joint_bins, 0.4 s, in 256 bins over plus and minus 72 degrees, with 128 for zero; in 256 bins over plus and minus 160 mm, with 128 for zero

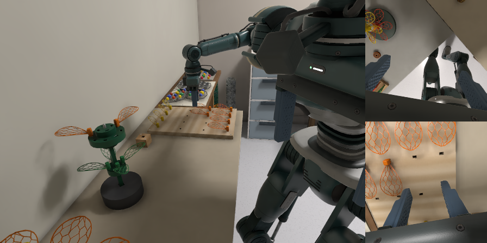R joints 101 121 -109 125 80 -86 32, 208 -493 121, -1 0 -100, 44 90 0, 47. L joints -10 133 32 127 134 -77 48, 312 236 345, 0 0 -100, -1 -100 0, 110. Torso joints 435. Base. Camera 512 404 518, -23 -86 -46, -95 30 -9

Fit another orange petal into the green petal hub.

123 145 121 115 124 138 108 110 128 128 128 128 128 128 128 255 128 128 128 128
